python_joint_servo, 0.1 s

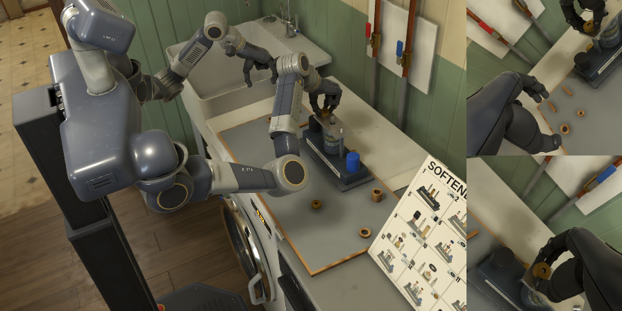R joints -5 68 -46 67 25 -87 35, 614 55 1024, 0 0 -100, 98 21 0, 20, tips 14 29 124, 24 62 125, 6 66 126, -10 43 56, -22 42 51. L joints 53 63 -49 105 56 -97 13, 505 253 1065, 0 0 -100, -97 26 0, 60, tips 15 -9 124, 24 -84 125, 7 -85 126, -10 -40 66, -21 -40 59. Torso joints 590. Base. Camera 44 -940 1839, 20 74 -64, 92 -37 -15
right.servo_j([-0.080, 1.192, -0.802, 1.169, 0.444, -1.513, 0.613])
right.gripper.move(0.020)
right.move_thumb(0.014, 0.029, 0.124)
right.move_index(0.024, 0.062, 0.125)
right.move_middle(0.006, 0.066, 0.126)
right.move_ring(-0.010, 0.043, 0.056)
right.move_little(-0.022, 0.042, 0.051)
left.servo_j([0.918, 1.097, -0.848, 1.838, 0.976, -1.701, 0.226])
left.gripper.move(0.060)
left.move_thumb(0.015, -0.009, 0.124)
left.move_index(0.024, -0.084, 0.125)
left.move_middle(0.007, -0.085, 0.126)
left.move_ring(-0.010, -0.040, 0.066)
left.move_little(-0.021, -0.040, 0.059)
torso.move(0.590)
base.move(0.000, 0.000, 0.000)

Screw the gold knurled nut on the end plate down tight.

right.servo_j([-0.082, 1.193, -0.802, 1.167, 0.438, -1.517, 0.624])
right.gripper.move(0.022)
right.move_thumb(0.013, 0.027, 0.124)
right.move_index(0.024, 0.064, 0.125)
right.move_middle(0.006, 0.067, 0.126)
right.move_ring(-0.010, 0.044, 0.056)
left.move_middle(0.007, -0.084, 0.126)
left.move_ring(-0.010, -0.041, 0.065)
left.move_little(-0.022, -0.040, 0.059)
